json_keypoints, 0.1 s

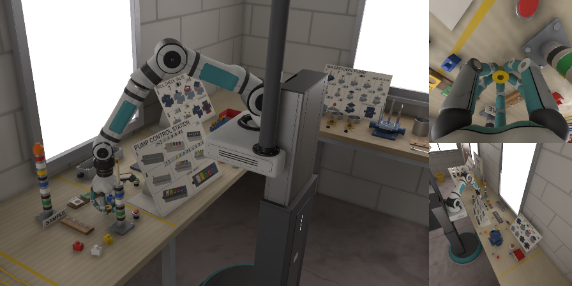R 479 380 819, 0 0 -100, 14 99 0, 25, tips 0 -20 146, 21 -7 146, 12 17 146, -12 17 146, -20 -6 146. Base. Camera -506 1332 1744, 44 -79 -43, -86 -51 4
{"arm": {"points": [478.8, 379.6, 939.2, 476.0, 357.5, 819.2, 482.4, 402.1, 819.3], "thumb": [0.0, -20.1, 146.2], "index": [20.7, -6.6, 146.1], "middle": [12.2, 16.7, 146.2], "ring": [-12.3, 16.8, 145.8], "little": [-19.7, -6.3, 145.8]}, "base": [0.0, 0.0, 0.000]}

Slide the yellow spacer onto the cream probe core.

{"arm": {"points": [478.3, 380.2, 990.7, 475.7, 365.8, 870.7, 481.4, 394.6, 870.7], "thumb": [0.0, -4.5, 138.1], "index": [0.0, 0.0, 133.6], "middle": [-1.2, -0.8, 133.7], "ring": [0.0, 0.8, 134.2], "little": [-0.3, 0.3, 134.1]}}
